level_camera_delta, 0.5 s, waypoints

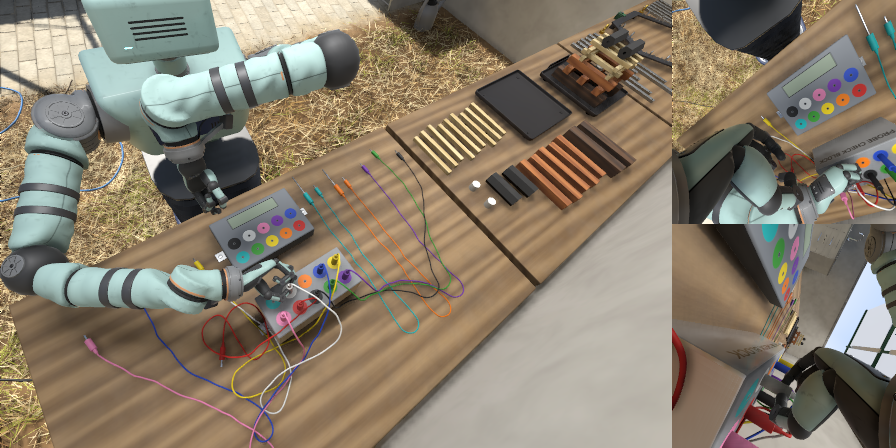R 0 649 180, 84 40 -36, 40 -3 91, 1, tips 13 29 89, 15 48 91, 5 38 53. L -146 546 297, 62 40 -68, 46 -88 -10, 10, tips 14 -23 91, 15 -56 92, 5 -36 62. Base. Camera 1584, 12 88 46, 99 -14 0

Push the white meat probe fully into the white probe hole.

R500511500500500500499t504521486i505479484m500500500 L501500500500500500501t500500500i499501500m500500500 B500500500
